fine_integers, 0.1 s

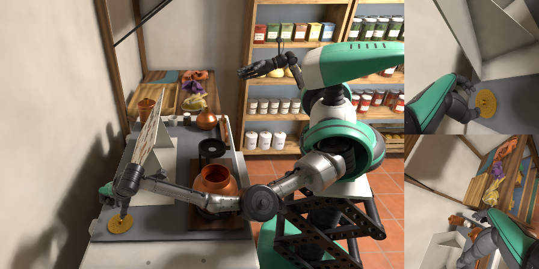R 430 -308 1136, 58 80 -12, 71 -57 -40, 96, tips 15 -12 123, 21 106 124, 4 106 125, -13 107 122, -28 104 102. L 677 484 926, 12 18 -98, -81 58 0, 38, tips 15 -20 124, 24 -73 125, 6 -73 125, -10 -40 66, -22 -40 59. Base. Camera 261 910 1564, 26 -79 -55, -95 -31 0
43012,-30783,113611,-18081,-4854,-12947,9600,1493,-1202,12307,2112,10563,12425,394,10632,12533,-1256,10667,12163,-2814,10436,10223,67698,48354,92639,-13489,26169,1552,3752,1485,-2048,12436,2401,-7286,12521,643,-7313,12507,-979,-4018,6596,-2161,-3963,5938,0,0,0

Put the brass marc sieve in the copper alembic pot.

42951,-30783,113647,-18072,-4864,-12957,9600,1492,-1200,12307,2113,10562,12425,393,10631,12533,-1256,10666,12164,-2814,10435,10224,67765,48387,91940,-13518,26028,1557,3753,1524,-2072,12422,2351,-7333,12523,641,-7331,12512,-982,-4005,6622,-2142,-3964,5946,11,7,3
